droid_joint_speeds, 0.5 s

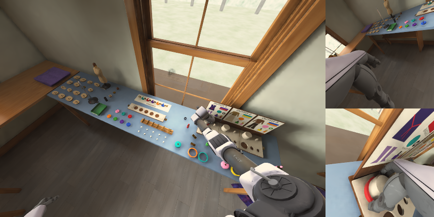R joints 23 27 35 -11 -70 107, 380 -656 32, -1 1 -100, -44 -90 0, 66, tips 15 3 125, 24 84 125, 5 85 125, -12 43 56, -28 40 50. L joints -13 43 124 28 -68 24, 430 400 239, 0 0 -100, -100 0 0, 96, tips 15 12 123, 26 -105 124, 5 -106 125, -16 -106 122, -40 -102 103. Torso joints 584. Base. Camera 219 -43 908, 47 -35 -81, -59 -81 0

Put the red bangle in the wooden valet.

[-0.10, 0.03, 0.24, 0.06, -0.15, -0.03, 0.25, 0.000, -0.022, 0.000, 0.000, 0.017, 0.000, 0.000, 0.017, 0.002, 0.000, 0.000, 0.000, 0.000, 0.000, 0.000, 0.00, 0.00, 0.00, 0.00, 0.00, 0.00, 0.00, 0.000, 0.000, 0.000, 0.000, 0.000, 0.000, 0.000, 0.000, 0.000, 0.000, 0.000, 0.000, 0.000, 0.000, 0.000, 0.000, 0.000, 0.000, 0.000]
